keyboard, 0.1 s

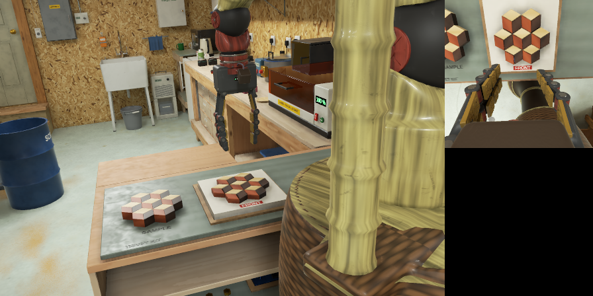R 18 299 850, 0 100 1, 96 0 27, 63. Base. Camera 499, -3 35 94, 100 7 0

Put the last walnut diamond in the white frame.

> r15 z40
